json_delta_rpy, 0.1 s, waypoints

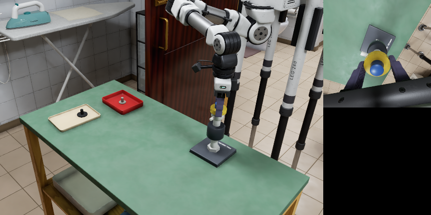R 669 207 182, 0 0 -100, -72 -70 0, 52. Base. Camera 1399 798 732, -55 -66 -51, -78 63 2

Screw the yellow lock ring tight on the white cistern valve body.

{"arm": {"position": {"x": 0.5, "y": 0.6, "z": -0.9}, "rotation": {"roll": -0.1, "pitch": 0.1, "yaw": -0.9}, "grip": 0.64}, "base": {"forward": 0.1, "left": -0.3, "turn_left": 0.0}}
